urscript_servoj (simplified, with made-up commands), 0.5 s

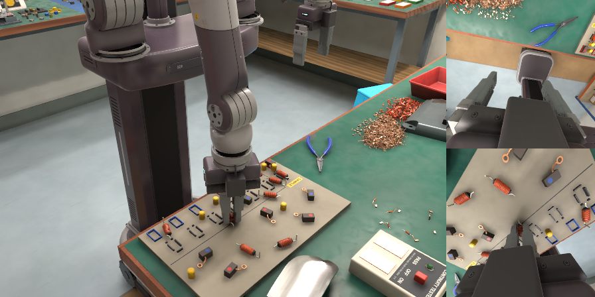R joints 3 41 28 95 0 15 30, 431 -209 27, 0 0 -100, -56 -83 0, 11. L joints 7 3 15 139 0 24 -7, 288 215 202, -1 0 -100, 0 -100 0, 94. Torso joints 686. Base. Camera 819 -596 526, -61 58 -54, 69 72 -1
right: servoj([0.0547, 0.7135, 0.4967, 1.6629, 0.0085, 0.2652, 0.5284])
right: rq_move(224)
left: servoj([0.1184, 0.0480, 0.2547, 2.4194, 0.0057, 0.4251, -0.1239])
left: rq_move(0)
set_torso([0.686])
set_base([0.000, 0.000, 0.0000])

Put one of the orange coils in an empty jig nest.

right: servoj([0.0798, 0.6381, 0.4869, 1.7129, 0.0092, 0.3002, 0.4330])
right: rq_move(234)
left: servoj([0.1173, 0.0477, 0.2546, 2.4196, 0.0051, 0.4253, -0.1222])
set_base([0.000, 0.000, -0.0001])
